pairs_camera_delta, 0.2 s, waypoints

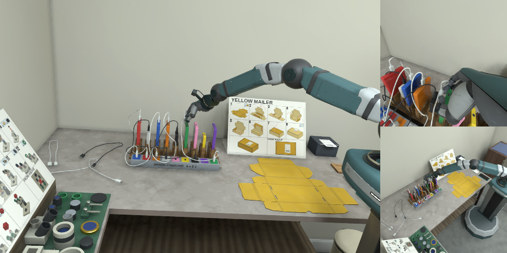R -24 -23 1453, -60 78 20, -9 -31 95, 1, tips 19 35 107, 19 59 108, 7 45 62. Base. Camera 707, 10 -93 -37

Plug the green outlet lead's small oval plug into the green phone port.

position x=+7 y=-3 z=+18 rotation rx=-0.7 ry=+2.3 rz=+3.5 grip=-1 thumb thumb_x=+0 thumb_y=+11 thumb_z=-5 index index_x=+1 index_y=-9 index_z=-5 middle middle_x=+0 middle_y=+0 middle_z=+0 | base forward=+0 left=+0 turn_left=+0.0
